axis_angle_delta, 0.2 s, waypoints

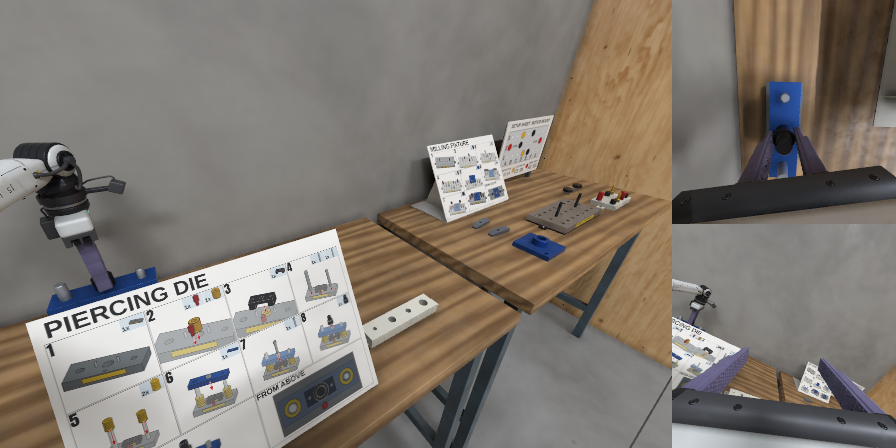R 372 -129 1395, 67 74 -7, 69 -59 42, 128. L 352 718 1004, 0 0 -100, -34 -94 0, 37. Base. Head 28 28. Camera 151 43 1402, 78 41 -47, 47 -88 0

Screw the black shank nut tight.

right position: 0.0 0.1 0.1
left position: 0.0 0.0 0.0; rotation: 0.00 0.00 -1.00 26.0; gripper: 0.0
base: 0.0 0.0 0.0
